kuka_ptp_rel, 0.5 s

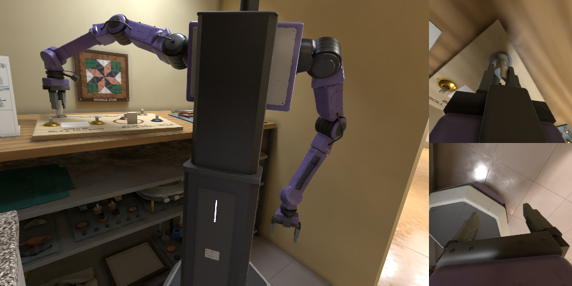R joints 39 23 40 64 -147 -26 118, 200 -242 421, 0 0 -100, 0 -100 0, 94. L joints 150 66 -86 54 51 -74 12, 62 829 922, 0 2 -100, 100 9 0, 29. Torso joints 758. Base. Camera -738 -130 1082, 93 24 -27, 27 -96 7

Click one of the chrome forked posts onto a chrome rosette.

R: PTP_REL {A1 0.24, A2 -0.04, A3 -0.09, A4 0.38, A5 0.39, A6 -0.44, A7 0.02}
L: PTP_REL {A1 -0.54, A2 1.16, A3 0.94, A4 -2.00, A5 -0.61, A6 -0.23, A7 0.86}
L: GRIP(0.3)
